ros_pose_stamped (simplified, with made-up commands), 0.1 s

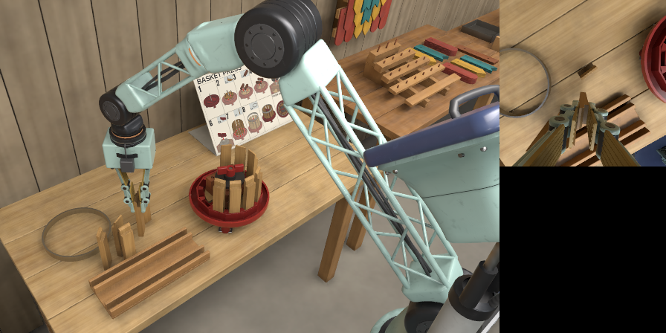R 806 277 157, 0 0 -100, -63 -77 0, 15. Base. Camera -66 687 1096, 55 -53 -64, -66 -75 6
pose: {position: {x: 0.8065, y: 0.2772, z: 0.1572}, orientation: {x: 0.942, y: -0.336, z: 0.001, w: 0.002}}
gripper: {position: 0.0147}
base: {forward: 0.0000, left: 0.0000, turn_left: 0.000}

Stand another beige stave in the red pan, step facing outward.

pose: {position: {x: 0.7987, y: 0.2512, z: 0.2042}, orientation: {x: 0.943, y: -0.332, z: 0.001, w: 0.002}}
gripper: {position: 0.0000}
